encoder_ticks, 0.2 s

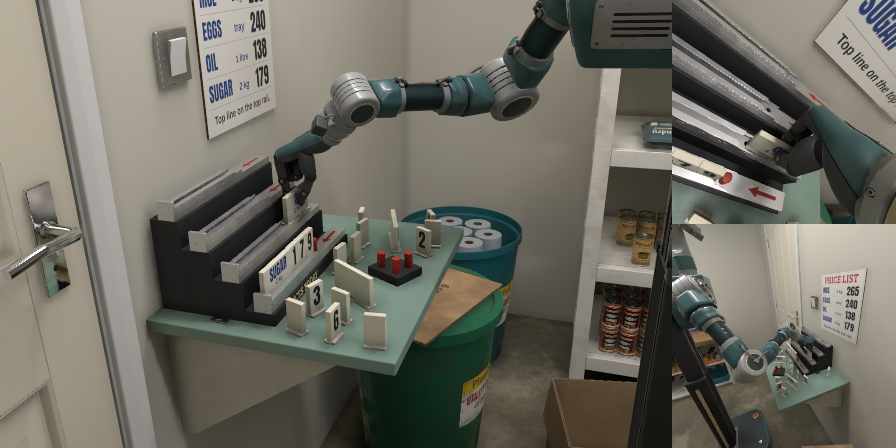R joints 26 34 -45 102 9 -69 55, 563 -132 920, 9 0 -100, 99 -11 9, 1, tips 15 33 124, 16 53 126, 7 45 63, -10 43 56, -22 41 51. Torso joints 844. Base. Camera 128 951 1331, 29 -88 -37, -95 -30 -4
2341,2438,1532,3203,2147,1268,2675,1,15,33,124,16,53,126,7,45,63,-10,43,56,-22,41,51,844,0,0,2048

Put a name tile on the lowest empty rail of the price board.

2340,2437,1532,3203,2147,1268,2675,1,15,31,124,16,55,126,7,44,63,-10,43,55,-21,41,51,844,0,0,2048
